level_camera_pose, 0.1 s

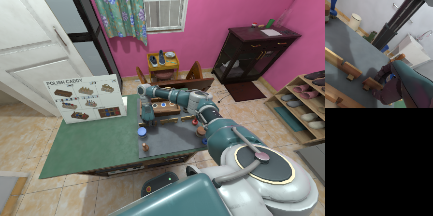R -70 648 336, 2 100 -6, 16 -6 -98, 18, tips 15 30 124, 23 63 125, 6 64 125, -10 40 66, -22 40 59. Base. Head -22 55. Camera 701, 0 82 57, 100 0 0
R483662334502600494516494402018t500500500i500500500m500500500r500500500l500500500 B500500500 E500500

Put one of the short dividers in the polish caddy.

R483662334502600494516494401012t500506500i500496500m500495500r500500499 E501500
